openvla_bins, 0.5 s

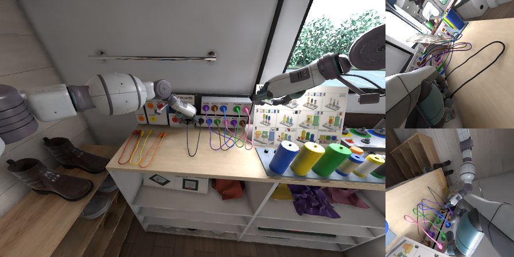R 279 -94 479, 6 26 96, -100 -4 7, 14, tips 24 34 133, 26 82 136, 9 54 93. L -28 -31 745, 3 55 83, -100 -2 4, 0, tips 25 -44 132, 28 -72 135, 9 -56 78. Base. Head 0 35. Camera 454, 0 -81 -58

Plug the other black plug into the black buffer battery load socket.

128 128 128 128 128 128 30 128 128 128 128 128 128 128 128 128 128 123 133 128 128 128 1 128 128 128 128 128 128 128 128 128 128 128 128 128 128
